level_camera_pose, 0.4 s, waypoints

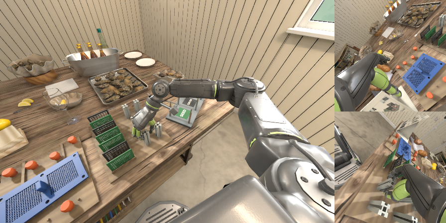R -95 460 314, 0 100 2, -79 1 -61, 32, tips 15 23 124, 24 71 125, 6 71 125, -10 40 66, -21 39 60. L -514 221 47, 0 100 1, 42 1 -91, 96, tips 15 12 123, 21 -106 124, 4 -106 125, -13 -107 122, -28 -104 102. Base. Camera 544, 0 71 71, 100 0 0
R476615328500600502421501439032t500500500i500500500m500500500r500500500l500500500 L372555262500600501542501409096t500500500i500500500m500500500r500500500l500500500 B500500500

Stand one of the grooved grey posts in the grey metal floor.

R476615329500600502421501439023t500504500i500494500m500494500
